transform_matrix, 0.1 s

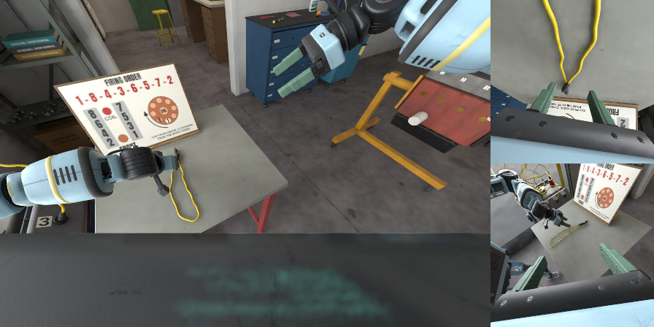R 516 -88 1232, 0 77 -64, 100 -1 0, 100. L 482 293 923, 56 13 -82, -23 97 0, 60. Base. Head 0 52. Camera 112 0 1418, 62 0 -79, 0 -100 0
right matrix: 0.009 1.000 0.005 0.516 0.641 -0.010 0.768 -0.088 0.768 -0.004 -0.641 1.232; gripper: 0.100
left matrix: -0.796 -0.227 0.560 0.482 -0.188 0.974 0.129 0.293 -0.575 -0.003 -0.818 0.923; gripper: 0.060
base: 0.000 0.000 0.000
head: -0.001 0.906

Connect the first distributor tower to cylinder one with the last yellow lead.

right matrix: 0.009 1.000 0.005 0.516 0.641 -0.009 0.768 -0.088 0.768 -0.004 -0.641 1.232
left matrix: -0.780 -0.139 0.611 0.532 -0.113 0.990 0.082 0.301 -0.616 -0.005 -0.788 0.928
